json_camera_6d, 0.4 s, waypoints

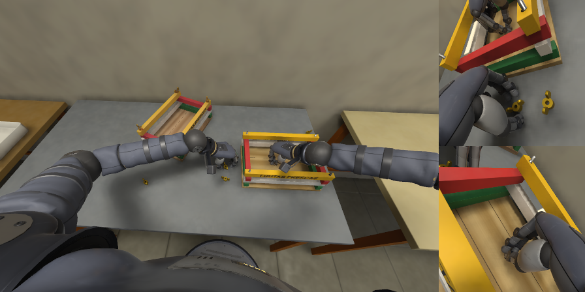R 224 66 690, 0 58 81, -47 -72 51, 0, tips 14 43 123, 23 49 125, 6 50 125, -10 43 56, -22 42 51. L 27 81 694, 0 59 81, -94 28 -21, 30, tips 14 -24 124, 24 -69 125, 6 -69 125, -10 -40 66, -21 -39 60. Base. Camera 624, 0 -59 -81
{"right": {"position": [0.224, 0.066, 0.690], "rotation": [-0.883, 0.379, -0.276, -0.469, -0.720, 0.512], "gripper": 0.000, "thumb": [0.014, 0.043, 0.123], "index": [0.023, 0.049, 0.125], "middle": [0.006, 0.050, 0.125], "ring": [-0.010, 0.043, 0.056], "little": [-0.022, 0.042, 0.051]}, "left": {"position": [0.027, 0.081, 0.694], "rotation": [0.350, 0.756, -0.553, -0.937, 0.282, -0.208], "gripper": 0.030, "thumb": [0.014, -0.024, 0.124], "index": [0.024, -0.069, 0.125], "middle": [0.006, -0.069, 0.125], "ring": [-0.010, -0.040, 0.066], "little": [-0.021, -0.039, 0.060]}, "base": [0.000, 0.000, 0.000]}

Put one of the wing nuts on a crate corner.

{"right": {"position": [0.226, 0.078, 0.704], "rotation": [-0.885, 0.373, -0.278, -0.465, -0.715, 0.522], "gripper": 0.000, "thumb": [0.016, 0.056, 0.119], "index": [0.022, 0.043, 0.122], "middle": [0.005, 0.045, 0.122], "ring": [-0.010, 0.043, 0.056], "little": [-0.022, 0.042, 0.052]}, "left": {"position": [0.028, 0.081, 0.700], "rotation": [0.352, 0.754, -0.555, -0.936, 0.281, -0.212], "gripper": 0.022, "thumb": [0.015, -0.028, 0.124], "index": [0.024, -0.064, 0.125], "middle": [0.006, -0.065, 0.125], "ring": [-0.010, -0.040, 0.065], "little": [-0.021, -0.039, 0.060]}, "base": [0.000, 0.000, 0.000]}
